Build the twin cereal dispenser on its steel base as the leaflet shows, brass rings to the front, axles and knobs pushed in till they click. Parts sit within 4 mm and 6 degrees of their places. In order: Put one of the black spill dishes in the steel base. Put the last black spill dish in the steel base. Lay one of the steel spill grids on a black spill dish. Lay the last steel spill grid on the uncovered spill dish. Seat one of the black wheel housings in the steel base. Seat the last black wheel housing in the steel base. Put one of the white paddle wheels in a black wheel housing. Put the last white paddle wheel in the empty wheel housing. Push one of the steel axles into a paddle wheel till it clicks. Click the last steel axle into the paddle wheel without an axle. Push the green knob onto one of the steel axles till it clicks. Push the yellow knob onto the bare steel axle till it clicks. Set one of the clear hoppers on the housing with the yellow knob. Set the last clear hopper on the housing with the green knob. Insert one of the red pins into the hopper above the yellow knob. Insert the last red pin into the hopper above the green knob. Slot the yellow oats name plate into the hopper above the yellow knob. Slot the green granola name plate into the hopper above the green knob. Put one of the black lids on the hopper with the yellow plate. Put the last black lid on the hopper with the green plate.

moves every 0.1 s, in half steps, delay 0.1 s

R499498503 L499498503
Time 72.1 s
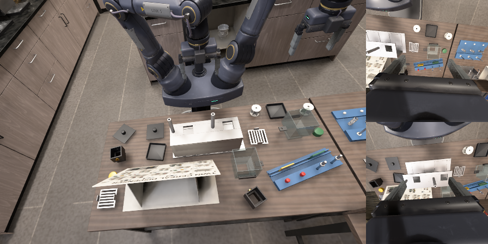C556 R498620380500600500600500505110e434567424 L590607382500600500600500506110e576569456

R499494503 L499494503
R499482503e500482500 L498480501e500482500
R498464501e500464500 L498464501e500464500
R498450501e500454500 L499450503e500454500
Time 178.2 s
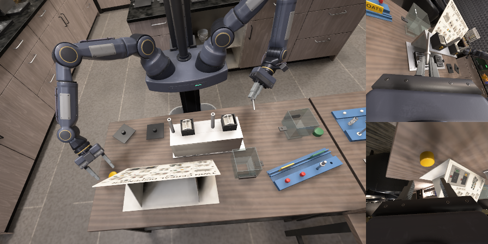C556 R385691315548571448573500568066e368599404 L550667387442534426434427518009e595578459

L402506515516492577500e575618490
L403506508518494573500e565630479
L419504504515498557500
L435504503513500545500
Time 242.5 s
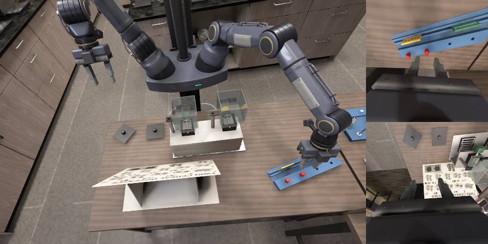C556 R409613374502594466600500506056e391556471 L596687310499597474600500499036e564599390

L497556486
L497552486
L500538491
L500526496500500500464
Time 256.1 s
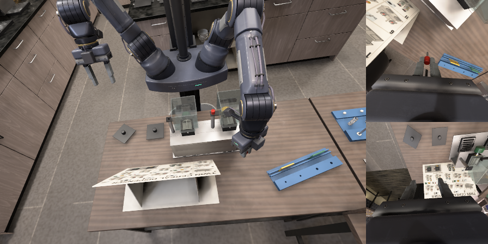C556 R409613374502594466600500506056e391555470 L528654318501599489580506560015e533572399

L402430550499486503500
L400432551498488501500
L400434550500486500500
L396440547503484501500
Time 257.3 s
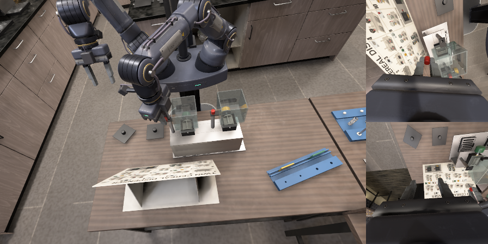C556 R409613374502594466600500506056e391555470 L462632341513599504525493597015e494575407

L498542572489450478500
R504498503 L514534556489466483500
L516524537490478489500
L512514523494488492500
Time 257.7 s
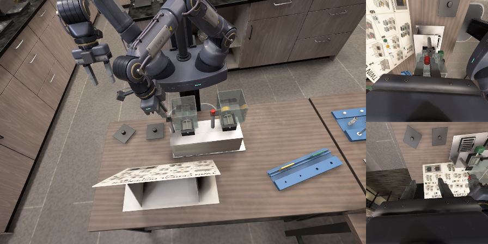C556 R409613374502594466600500506056e391555470 L463639353524597502496499600015e490569418

L506504513
hold
hold
L503498501
hold
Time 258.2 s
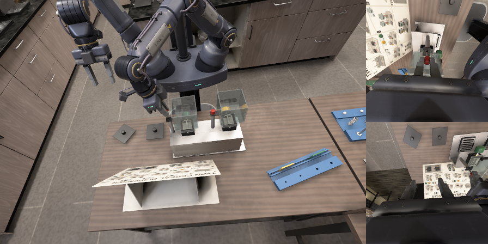C556 R409613374502594466600500506056e391555470 L464640354526597502494500600015e489568419

hold
L503510501498500501500
L503520501
L504522503
L503518505
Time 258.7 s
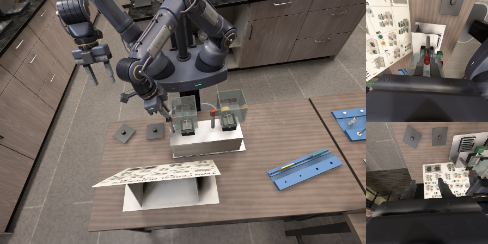C556 R409613374502594466600500506056e391555470 L464643354526597501494500600015e489568419

L502510504
hold
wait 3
L504510503
L504522503
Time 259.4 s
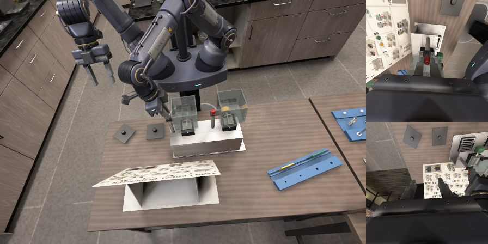C556 R409613374502594466600500506056e391555470 L464645355526597501494500600015e489569419

L501524502
L501516502
L502510504
hold
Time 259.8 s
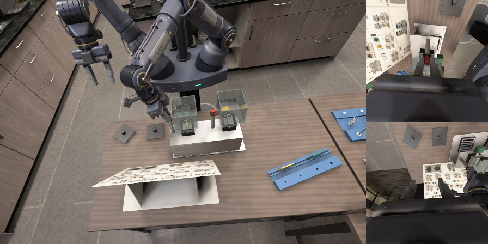C556 R409613374502594466600500506056e391555470 L464649355526597501494500600015e488570418

hold
L501500502500498500512
L501498502
hold
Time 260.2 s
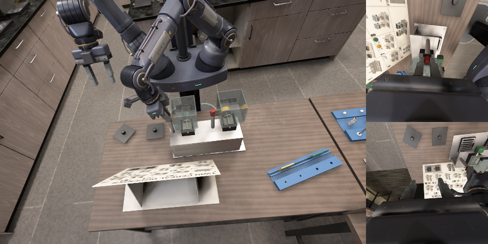C556 R409613374502594466600500506056e391555470 L464649355526597501494501600014e488570418

hold
hold
hold
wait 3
L496472502
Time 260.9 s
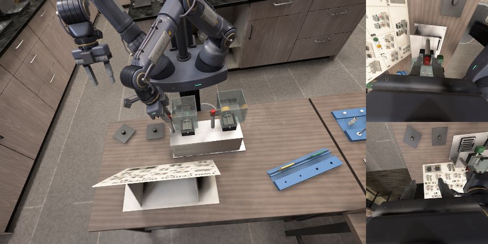C556 R409613374502594466600500506056e391555470 L464649354526597501494501600026e488570418

L487444502
L481422503
L486418498503504501500
L520424481506516504500
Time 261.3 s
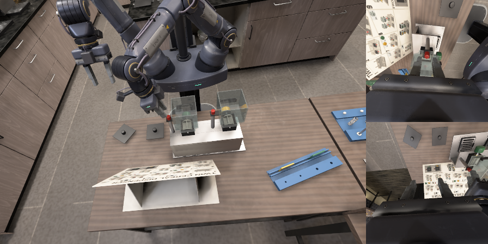C556 R409613374502594466600500506056e391555470 L461638354526597501494501600026e488569419

L561444461509528505506
L593460445511538508500
L607476441512544510514
L611490445511544508500
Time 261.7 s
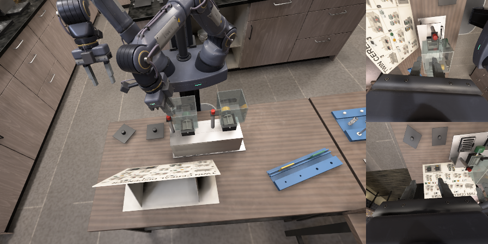C556 R409613374502594466600500506056e391555470 L473627345522598502516494599026e496568414

L612500447511546508521
L612514451512546507500
L614526455510546506507
L614540459510544506500
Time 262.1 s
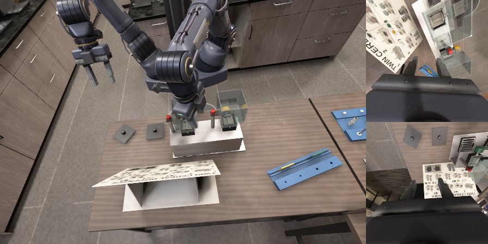C556 R409613374502594466600500506056e391555470 L497628334517598504547488587054e509568407

L610546466508542507506
L610552470507538505500
L610556475505532506507
L609562477502528508500
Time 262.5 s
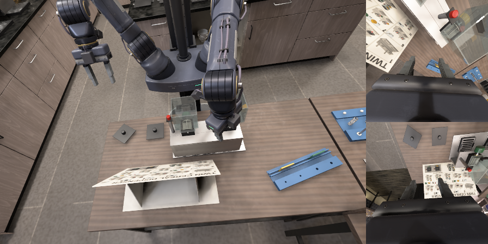C556 R409613374502594466600500506056e391555470 L519639326514599506571486569067e522571401

L607564481500522509507
L606568484500520509500
L607574485500518509504
L599576489499516507500
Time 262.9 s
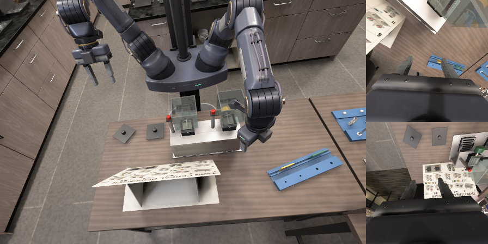C556 R409613374502594466600500506056e391555470 L544655322508600505583491555079e538577395

L600580491496518506500
L594582492496518506500
L595584493496518506500
L593588494496518506500
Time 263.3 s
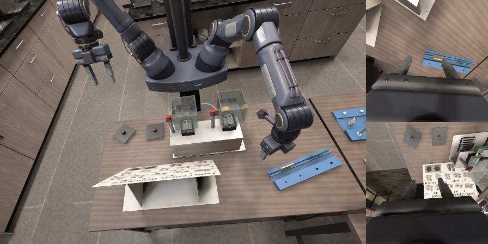C556 R409613374502594466600500506056e391555470 L562670320504600503589495546079e547584392

L587582495496518504500
L572570498497514504500
L553552498496510502500
L535534498496506502500
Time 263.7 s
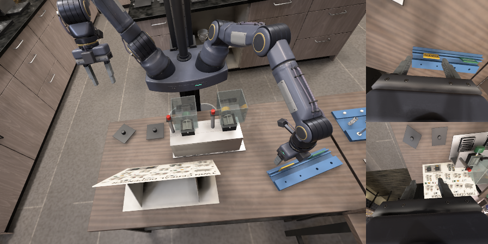C556 R409613374502594466600500506056e391555470 L578686318500600501593499536079e558597389

L521518501498504501500
L509508500
hold
hold
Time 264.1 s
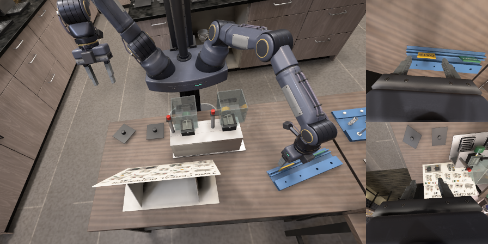C556 R409613374502594466600500506056e391555471 L582690318500600500594500533079e561602388

L499496503
L499500503
L498522501
L498546501499502498500
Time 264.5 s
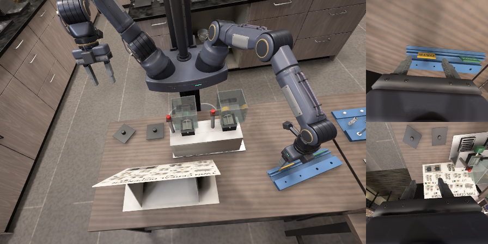C556 R409613374502594466600500506056e391555470 L582690318500600500594500533079e561602388

L499558503
L499552503
L499540503
L500526500498500501460
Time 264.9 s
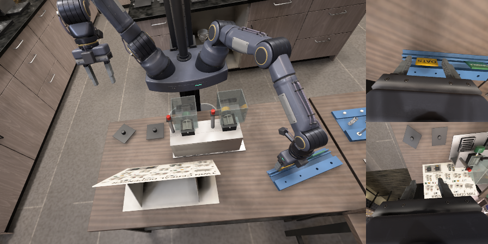C556 R409613374502594466600500506056e391555470 L582702318501600500595499532079e561608386

L501512502498500501460
L499506503500500500460
L499500503
L499498503500500500460
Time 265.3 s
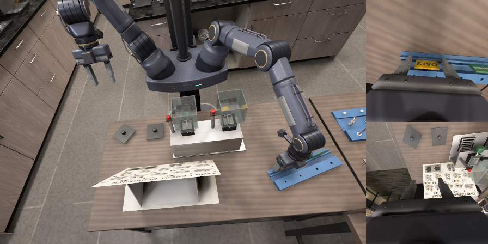C556 R409613374502594466600500506056e391555470 L582705318500600500595500532069e561610385

L501498502500498500460
L501498502500500500490
L499498503500500500490
L499498503500500500490
